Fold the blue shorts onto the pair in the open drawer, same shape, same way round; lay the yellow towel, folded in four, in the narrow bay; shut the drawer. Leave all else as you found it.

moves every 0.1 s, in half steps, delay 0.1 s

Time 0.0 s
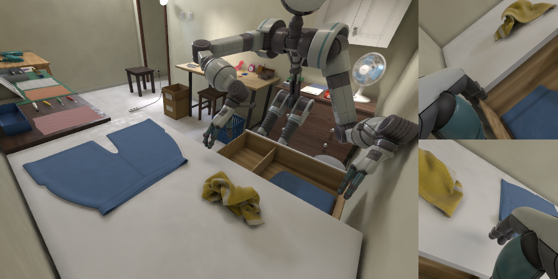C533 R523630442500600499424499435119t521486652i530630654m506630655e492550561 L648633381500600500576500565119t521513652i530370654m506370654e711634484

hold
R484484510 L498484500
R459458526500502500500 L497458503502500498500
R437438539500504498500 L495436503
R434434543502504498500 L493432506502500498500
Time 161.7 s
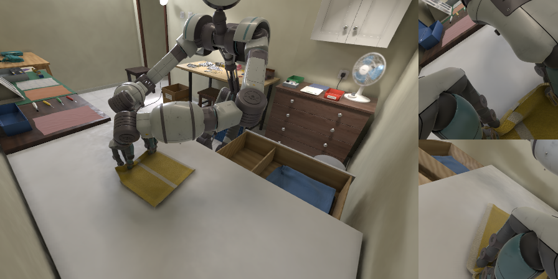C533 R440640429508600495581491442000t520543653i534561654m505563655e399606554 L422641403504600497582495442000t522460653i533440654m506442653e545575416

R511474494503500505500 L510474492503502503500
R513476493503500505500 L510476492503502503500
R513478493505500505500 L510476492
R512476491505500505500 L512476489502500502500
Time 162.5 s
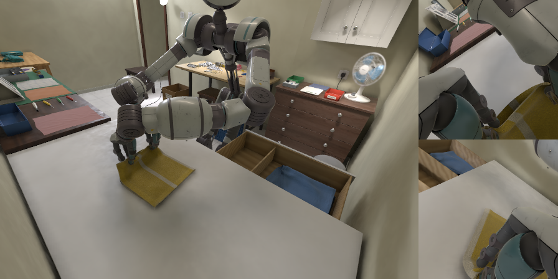C533 R444631426500600500582500442000t520543653i534560654m505562654e399600546 L426632400500600499581500442000t522460653i533440654m506442653e551573415

R500500500
hold
hold
hold
R502498500
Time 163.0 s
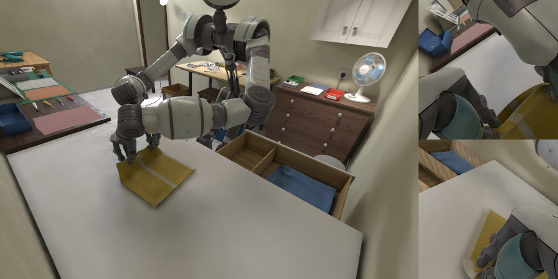C533 R444631426500600500582500442000t520543653i534560654m505562654e399599546 L426632400500600500581500442000t522460653i533440654m506442653e551572414

R511490494503500503500 L510492492502500502500
R521482485505500505500 L521482483503500505500
R528476479506500507500 L530476477504500507500
R530476479506500507500 L530476479506500507500
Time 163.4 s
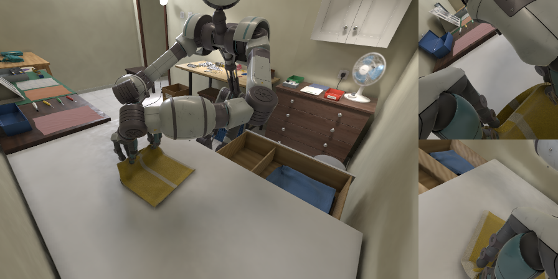C533 R447628424498600502582503442000t520543653i534560654m505562654e399598542 L428629398498600501582503442000t522460653i533440654m506442653e553572414

R529474481504500507500 L528476479506500507500
R527478482503502505500 L526476480505502505500
R528482479503500503500e509482467 L528480479503502503500
R532486479 L532484477
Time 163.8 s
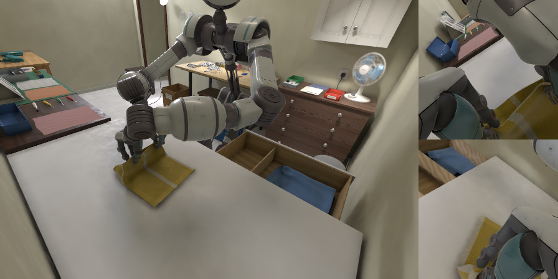C533 R453623420493600505581508442000t520543653i534560654m505562654e402594535 L434624394494600505581508442000t522459653i533440654m506442653e559572413

R532488479 L536488476e527488494
R534488476 L534488476e525486494
R532488477 L534486476500500500500
R530490479 L532486477
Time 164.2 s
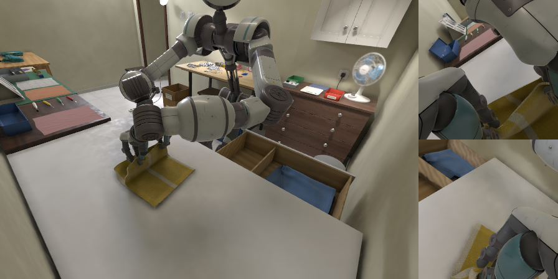C533 R459621415493600506581509443000t520543653i534560654m505562654e405592528 L441622389493600505581509442000t522459653i533440654m506442653e564570412

R520492487 L519492485
hold
hold
hold
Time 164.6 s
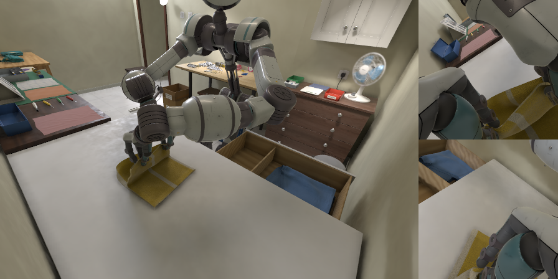C533 R463619413493600505581509443000t520543653i534560654m505562654e407591524 L444620387493600505581509442000t522459653i533440654m506442653e567569412

hold
L502500498
hold
R493502506500502498500 L493502504500500498500
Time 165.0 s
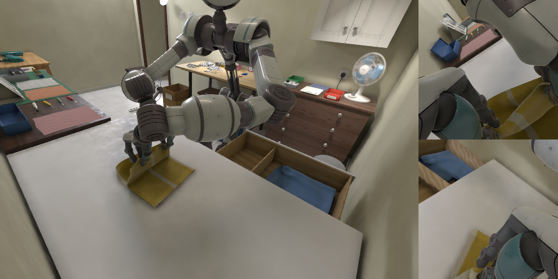C533 R463619413493600505581509443000t520543653i534560654m505562654e407591524 L444620387493600505581509442000t522459653i533440654m506442653e567569412

R479508515497502497500 L479508515497500497500
R468512523495500495500 L468512523495500495500
R465512526494500493500 L462512525494500493500
R465512526496500493500 L464510524494500493500
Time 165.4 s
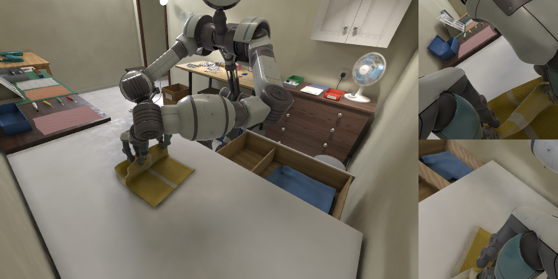C533 R458621416496600503581505442000t520543653i534560654m505562654e405593529 L440622390496600503581505442000t522459653i533440654m506442653e564569412

R466510524496500493500 L466512524496500493500
R470514523496500493500 L468514523497500495500e469494501
R472516521494500493500 L468516521495500495500
R474518520494500493500 L469520519494500493500
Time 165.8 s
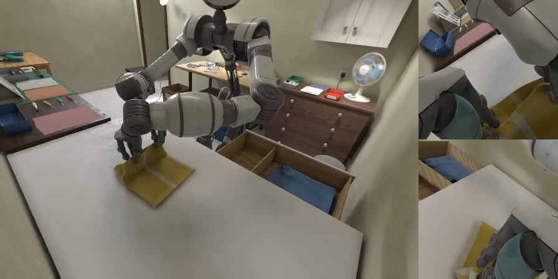C533 R452623421501600500581499442000t520543653i534560654m505562654e401596537 L433625395501600500582499442000t522459653i533440654m506442653e557569413

R476522520497500495500 L470524523494502493500
R475520518497500495500 L472522521494500493500
R475520518496500493500 L472520521495500495500
R477516517494500493500 L473520518497500495500
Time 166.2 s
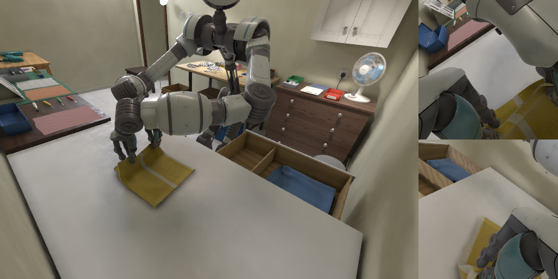C533 R447628425505600496581494442000t520543653i534560654m505562654e400600544 L427629399506600496581493442000t522460653i533440654m506442653e551569413

R484512512495500495500 L477522517497502495500
R488508509497500495500 L481522515495500495500
R489508506497502495500 L484522512495500495500
R491506506497502495500 L486516509497500495500
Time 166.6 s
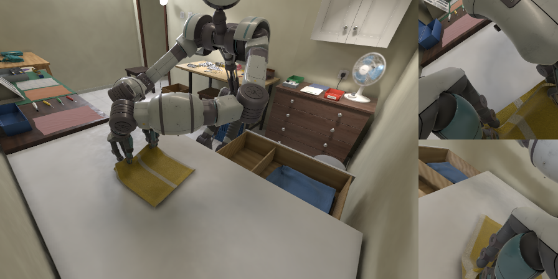C533 R443630427510599493581488443000t520543653i534560654m505562654e399603550 L423634402510599493581488443000t522460653i533440654m506442653e545570415

R497504505
hold
hold
hold
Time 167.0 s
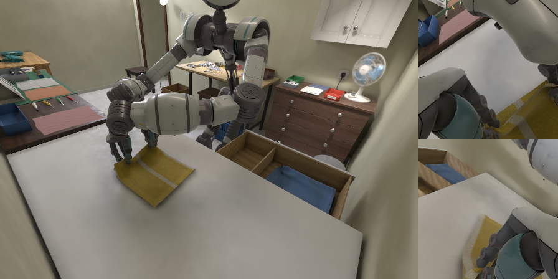C533 R443631428512599492580486442000t520543653i534561654m505562654e399604552 L421635403512599492581486443000t522460653i533440654m506442653e542570415

hold
R497506503 L498508500500500502500
R495514503 L496514501
R493518506 L498516500500500502500
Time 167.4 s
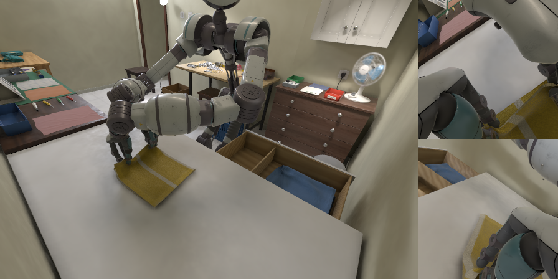C533 R442631428511599492580486442000t520543653i534560654m505562654e399604552 L421636403511599492581487443000t522460653i533440654m506442653e542571415

R493516506 L496514501501500504500
R493516506 L498514500e500504500
R493516506e495500507 L498514502502502502500e498502500
R495512505 L498508500
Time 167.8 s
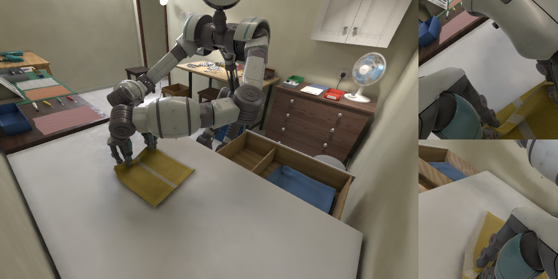C533 R441635429512599492580486442000t520543653i534560654m505562654e399605554 L421639404509599493581488443000t522460653i533440654m506442653e542572416

L498504500500500502500
hold
hold
hold
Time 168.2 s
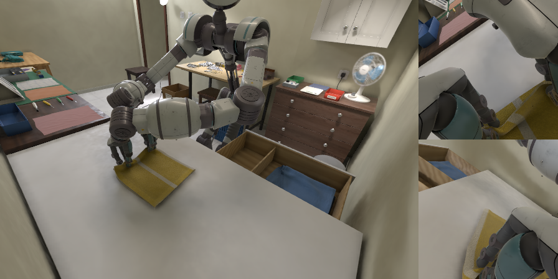C533 R440636429512599492580486442000t520543653i534560654m505562654e399605555 L420640404508599494581489442000t522460653i533440654m506442653e542573416

Lt502473491m501505497
L498500498502500502500t501483494i497507496m500496499
Lt499501499i497487501m499480502
L500502500502500502500t499515500i498476501m499467503
L500500500500500502500t500519501i499473500m500475501
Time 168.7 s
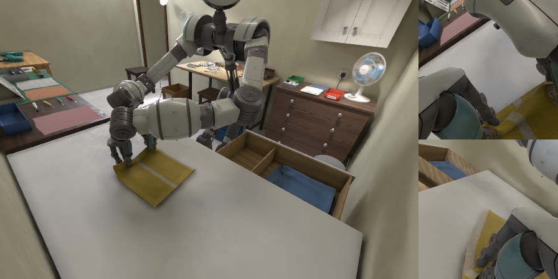C533 R440636429511599492580486442000t520543653i534560654m505562654e399605555 L420640404508600495581491442002t522457652i532435655m506435654e542573416

L500500500501500504500t500514501i499481499m500486499
hold
L500502502502502502500t500501500i499498500
L500502502502500502500
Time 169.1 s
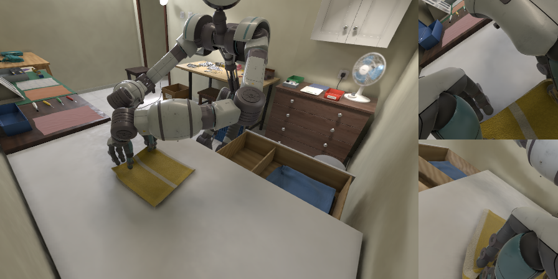C533 R441636429511599492580486442000t520544653i534560654m505561654e399605555 L420640404506600495581493442045t521475653i530409654m505409654e543574416

L500502500502500502500
L500500500
L500500500501500504500
hold
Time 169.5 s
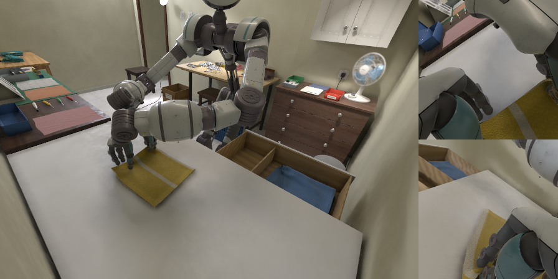C533 R440636429511599492580486442000t520544653i534560654m505561654e399605555 L420640404505600497581494442046t522475653i530409655m505409654e543574416

L500500500502500502500
hold
hold
hold
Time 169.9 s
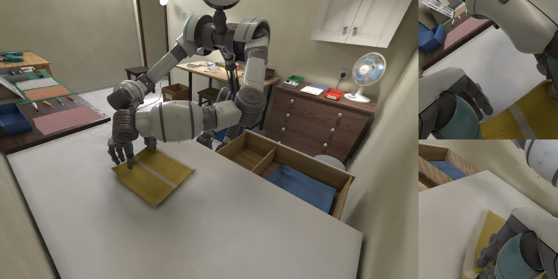C533 R441636429511599492580486442000t520544653i534560654m505561654e399605555 L420640404503600498581496442046t522475653i530409655m505409654e544575417

hold
hold
L500500502
R502498500
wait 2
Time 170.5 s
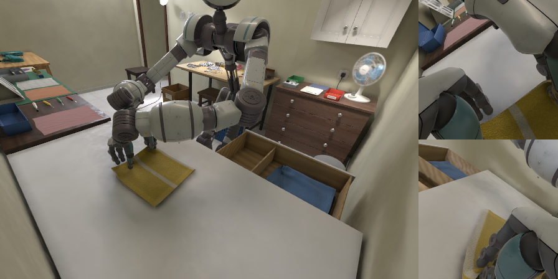C533 R441636429511599492580486442000t520544653i534560654m505561654e399605555 L420640404503600498581496442046t522475653i530409655m505409654e544575417

hold
L505500495
L512502491
L516504488
L516504490
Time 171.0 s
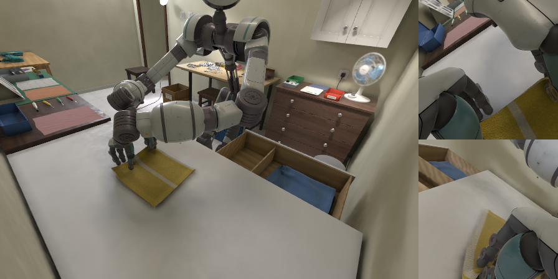C533 R441636429511599492580486442000t520544653i534560654m505561654e399605555 L421640403503600498581496442046t522475653i530409655m505409654e545575416

L508506492
L503508497
L500512500
L500512500
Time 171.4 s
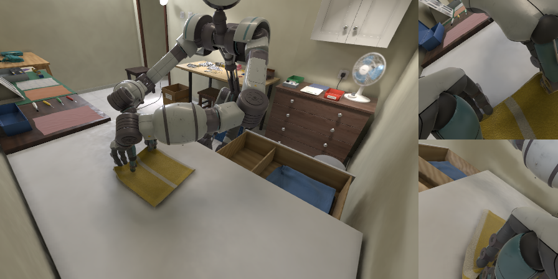C533 R441636429511599492580486442000t520544653i534560654m505561654e399605555 L423642402503600498581496442046t522475653i530409655m505409654e546576416

L500512500
L500510500
hold
hold
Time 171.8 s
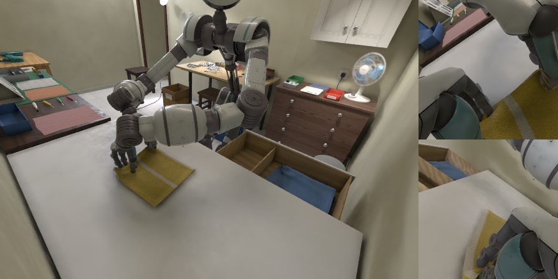C533 R441636429511599492580486442000t520544653i534560654m505561654e399605555 L423643402503600498581496442045t522475653i530409655m505409654e546577417

R498502500 Lt500499500m501500500
hold
Lt500498500i500502500m500501500
Lt500495500i500505500m500504500
L503506497i500505500
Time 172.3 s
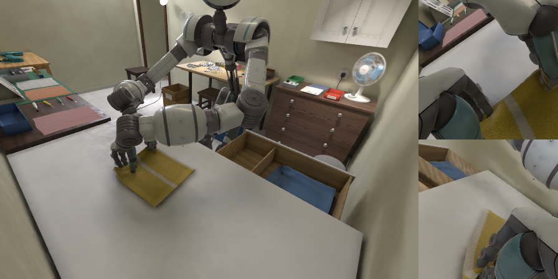C533 R441636429511599492580486442000t520544653i534560654m505561654e399605555 L423643402503600498581496442044t522475653i530410655m506410654e546577417

Lt500495500i500506500m500504500
L505506497t500496500i500506500m500504500
Lt500496500i500506500m500504500
L505506497t500496500i500506500m500504500
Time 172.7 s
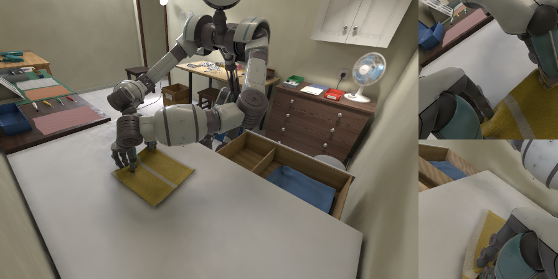C533 R441636429511599492580486442000t520544653i534560654m505561654e399605555 L424643401503600498581496442033t522470653i530417655m506415654e546577417

Lt500495500i500506500m500504500
L505506497t500495500i500506500m500504500
Lt500495500i500506500m500504501
L503506497t500495500i500506500m500504501
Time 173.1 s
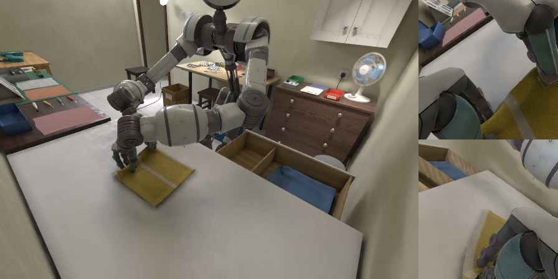C533 R441636429511599492580486442000t520544653i534560654m505561654e399605555 L424643401503600498581496442023t522465653i530424655m506420654e547577417

L503506497t500495500i500506500m500505500
L503506497t500494500i500507500m500506500
L504508499t499494500i500507500m500506500
L503508497t499493499i500508499m500505500
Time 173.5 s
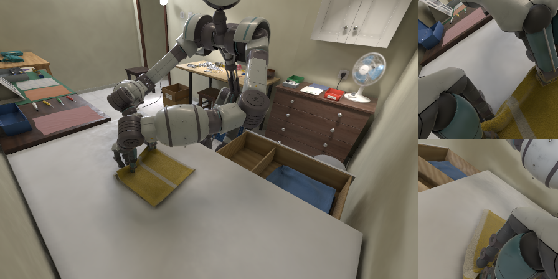C533 R441636429511599492580486442000t520544653i534560654m505561654e399605555 L425643400503600498581496442013t522462654i530431656m506426655e548576417

L503508497t500497499i500504499m500506500
L505508497m500506500
L505508497m500506499
L505508495m500507499
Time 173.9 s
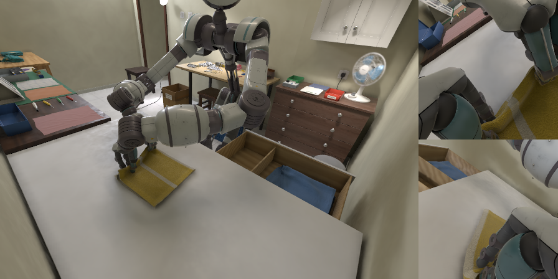C533 R441636429511599492580486442000t520544653i534560654m505561654e399605555 L426643400503600498581496442009t521462654i530432656m506433655e548577416

Lt500496499i500504499m500504499
Lt501486497i500510497m500504498
Lt502476493i499517494m500506496
Lt503469489i499521491m501509495
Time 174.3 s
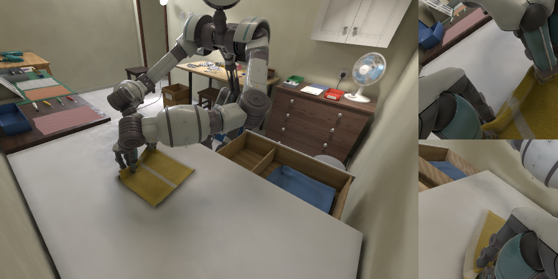C533 R441636429511599492580486442000t520544653i534560654m505561654e399605555 L426643400503600498581496442006t521461654i530434656m506435655e548577416

hold
hold
L502506500i491515493
hold
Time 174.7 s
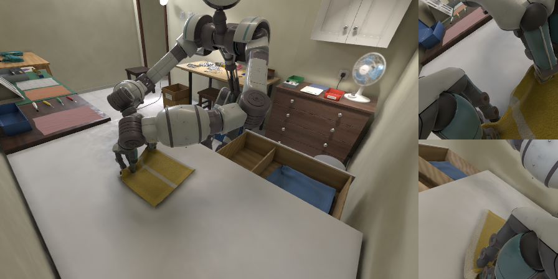C533 R441636429511599492580486442000t520544653i534560654m505561654e399605555 L426643399503600498581496442001t523459653i538438654m507436654e548577416

R503496497502500502500 L504500499500500502500i493517493
R509486494503500505500 L505486497501500504500i499519492m500508496e511490494
R514478491504500507500 L507472494503500503500
R518474490506500507500 L508464492503500503500t504472490m500509496
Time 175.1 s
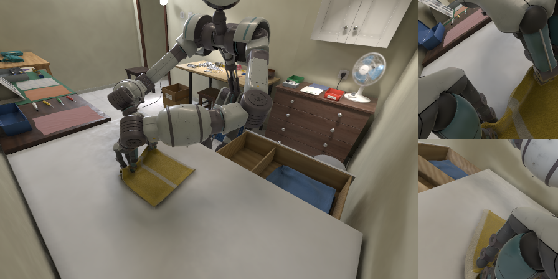C533 R442634429509599493581489442000t520544653i534560654m505561654e398604553 L427641399502600498581497442001t521458653i535438655m506436654e550576416

R518476488506500507500 L509466494503500503500i493516493
R519478485505500505500 L514470491503500503500
R521480485503500505500 L518476488503500503500
R521480485 L521480483503500503500t504472490i495518492
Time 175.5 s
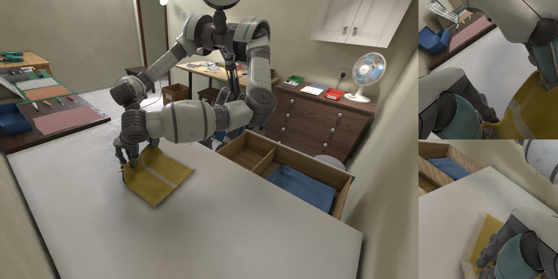C533 R445629426505600497581494442000t520544653i534560654m505561654e399601548 L429635398500600500582500442000t520457653i533438655m505437654e553574415

R523480485503500503500 L519478485503502503500
R523478483503500503500 L519478485503502503500
R521480483503500505500 L521478485i491515493
R521480485 L521480485502500502500
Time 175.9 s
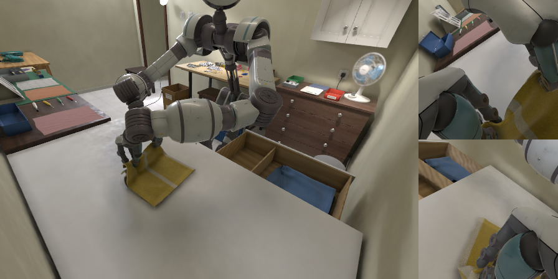C533 R450625423502600499581498441000t520544653i534560654m505561654e400598542 L433630395497600502581503442000t522458653i537439655m505437654e557573414

R523482485503498503500 L519480485503500503500i494518492m501509496
R525486482503500505500 L523486485503500505500
R528490479503500505500 L527492482503500505500e524494497
R530492479503500505500 L527494482503500503500t506471490i498520491m502510495
